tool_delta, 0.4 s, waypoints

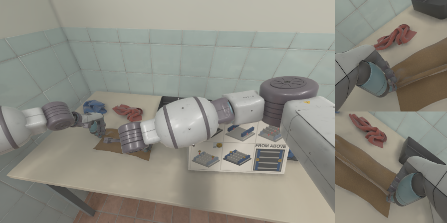R -107 547 379, 0 100 0, 17 0 99, 0, tips 20 49 154, 25 67 156, 5 61 153. L -359 544 466, 0 100 -1, -14 -1 -99, 0, tips 21 -46 154, 31 -65 155, 6 -60 154. Base. Head 6 40. Camera 589, 0 64 77, 100 0 0

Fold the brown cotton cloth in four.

R498489509500501502501t505531487i503479490m501493496 L501502504500500501501t503470488i498518492m500507496 B500500500
